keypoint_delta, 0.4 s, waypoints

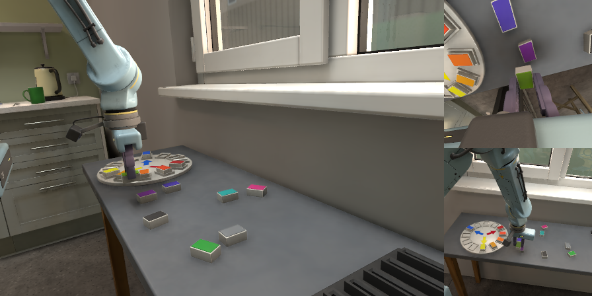R -204 179 598, 0 100 -1, 41 -1 -91, 23. Camera 245, -2 24 97, 100 7 0

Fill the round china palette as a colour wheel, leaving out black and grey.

R444501589504500498494501504
